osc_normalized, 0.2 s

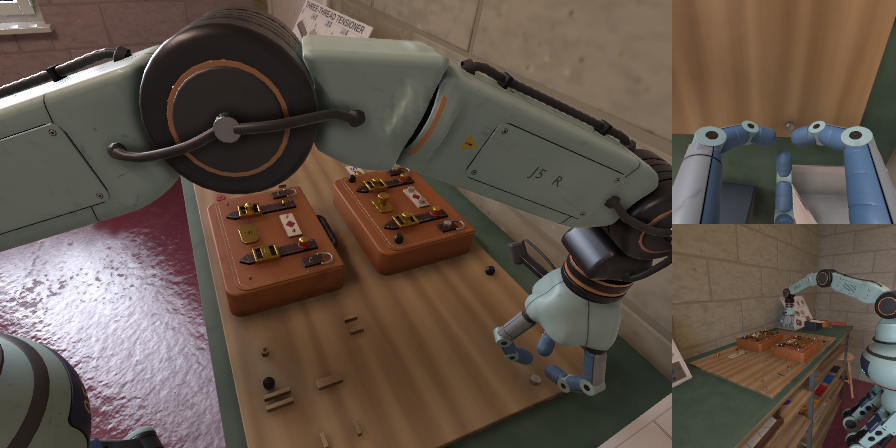R 534 -401 57, 0 1 -100, 68 -74 -1, 20, tips 0 -18 133, 15 9 133, -16 9 133. Base. Camera 146 -437 503, 52 58 -63, 76 -65 3

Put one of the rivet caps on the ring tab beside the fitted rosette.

[0.018, -0.042, -0.009, -0.004, -0.002, -0.019, 0.71, 0.000, 0.000, 0.000, 0.000, 0.000, 0.000, 0.000, 0.000, 0.000, 0.000, 0.000, 0.000]
